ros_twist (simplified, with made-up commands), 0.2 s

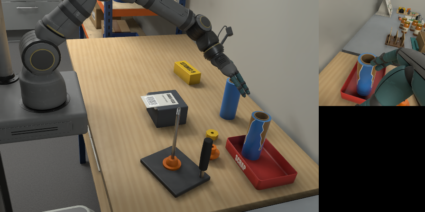R 635 -153 200, 59 -6 -81, -11 -99 0, 81, tips 13 -9 103, 20 88 105, 6 88 105. Base. Camera 71 -968 707, 30 79 -54, 95 -30 8

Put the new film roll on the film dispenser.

twist: {linear: {x: 0.011, y: 0.224, z: 0.000}, angular: {x: -0.04, y: -0.11, z: 0.19}}
gripper: {position: 0.081}
thumb: {thumb_x: 0.000, thumb_y: 0.000, thumb_z: 0.000}
index: {index_x: 0.000, index_y: 0.000, index_z: 0.000}
middle: {middle_x: 0.000, middle_y: 0.000, middle_z: 0.000}
cmd_vel: {linear: {x: 0.000, y: 0.000}, angular: {z: 0.00}}
